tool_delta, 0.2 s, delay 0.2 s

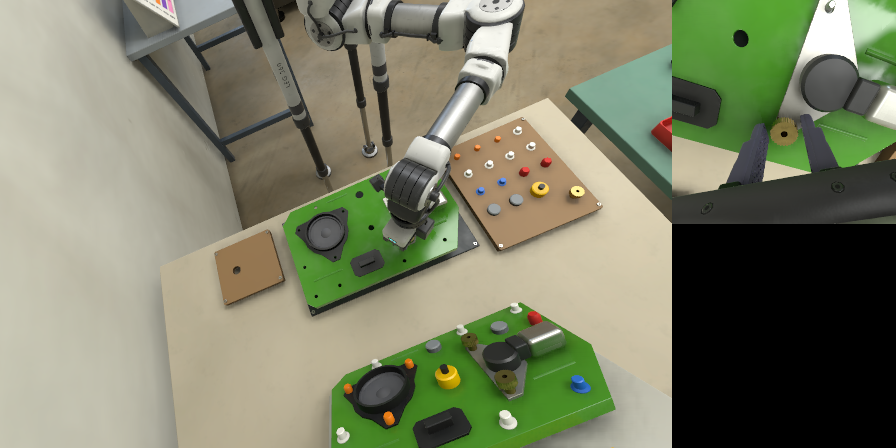R 29 647 243, 0 100 0, 61 0 79, 35. Base. Camera 705, -18 90 40, 98 20 0

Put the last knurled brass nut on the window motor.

R491511469500500493505 B500500500
